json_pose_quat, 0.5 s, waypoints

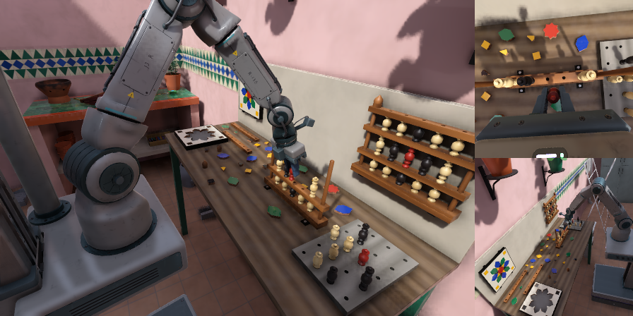R 581 -48 151, 34 -4 -94, -11 -99 0, 21. Base. Camera 48 -505 564, 50 73 -48, 83 -56 1
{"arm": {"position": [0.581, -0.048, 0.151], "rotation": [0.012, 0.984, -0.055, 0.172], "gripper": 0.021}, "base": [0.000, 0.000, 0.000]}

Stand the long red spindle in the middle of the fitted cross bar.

{"arm": {"position": [0.612, -0.035, 0.140], "rotation": [0.009, 0.984, -0.058, 0.169], "gripper": 0.000}, "base": [0.000, 0.000, -0.001]}
